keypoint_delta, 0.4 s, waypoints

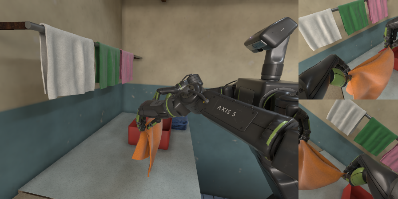R 45 190 707, -43 90 -4, -90 -42 6, 0, tips 17 37 125, 22 52 126, 3 47 126, -13 47 121, -28 49 109. L 1 201 506, -20 88 42, 85 37 -37, 1, tips 13 -39 123, 17 -59 126, 2 -51 126, -12 -48 121, -28 -49 109. Base. Camera 487, 1 21 98, 100 -4 0

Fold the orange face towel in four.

R486501503499499501500499501t503537481i497477489m502489493r500500500l500500500 L489501502491497502499500498t508467482i503522490m502512494r500499500l500500500 B500500500
